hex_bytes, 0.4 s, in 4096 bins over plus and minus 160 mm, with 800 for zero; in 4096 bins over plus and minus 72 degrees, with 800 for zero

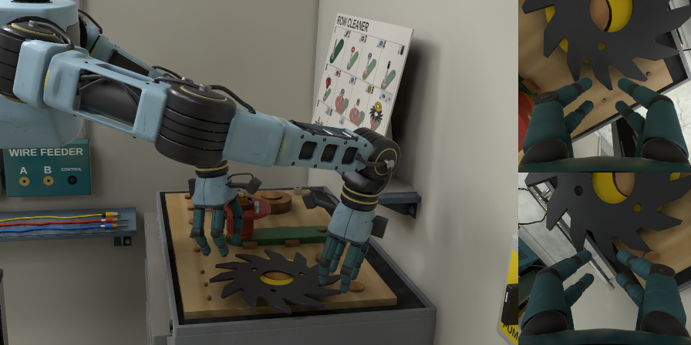R 151 480 973, -15 99 7, 40 -1 92, 31, tips 18 -24 131, 19 24 131, -19 24 131, -19 -24 131. L -53 479 1084, 14 99 -5, -39 0 -92, 32, tips 18 24 131, 19 -24 131, -19 -24 131, -19 24 131. Base. Camera 563, 1 30 95, 100 -4 0

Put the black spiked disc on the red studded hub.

7F67FF822800800800B6C8008008008008008008008008008008008007FE7FE830800800800B69800800800800800800800800800800800800800800800
